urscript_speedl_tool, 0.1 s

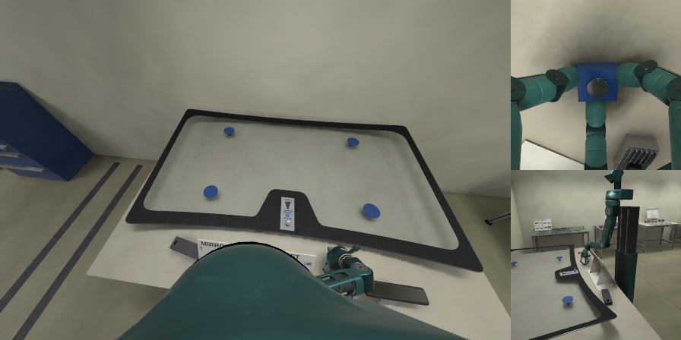R 340 875 128, 0 100 0, 1 0 -100, 27, tips 0 -24 152, 23 14 152, -13 7 148. Base. Camera 901, 0 79 61, 100 0 0

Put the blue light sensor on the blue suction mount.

speedl(in_tool([0.039, -0.043, -0.118, 0.13, 0.22, -0.52]), a=5)
rq_move(234)
set_thumb([0.000, 0.000, 0.000])
set_index([0.000, 0.000, 0.000])
set_middle([0.000, 0.000, 0.000])
set_base([0.000, 0.000, 0.00])
